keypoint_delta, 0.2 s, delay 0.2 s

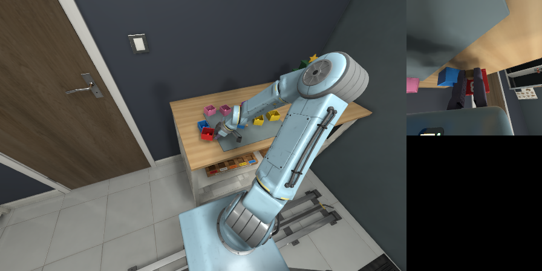R 71 571 499, -46 88 12, -22 2 -98, 14. Base. Camera 625, 0 75 66, 100 0 0

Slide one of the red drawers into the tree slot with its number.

R565451518509499512506499541 B500500500
